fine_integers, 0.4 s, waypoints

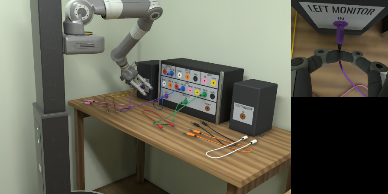R 528 298 87, 52 12 -84, 22 -98 0, 0, tips 0 -11 158, 30 123 159, 0 8 161, -30 122 160. Camera -420 -1528 599, 47 84 -27, 88 -48 3
52823,29841,8707,-29382,-3287,-8570,0,0,-1105,15823,3034,12289,15868,0,844,16113,-3034,12159,15958

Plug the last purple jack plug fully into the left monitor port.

54934,30285,8807,-29371,-3274,-8638,9,0,977,14337,3034,10897,16886,0,-2449,13425,-3034,10878,16887
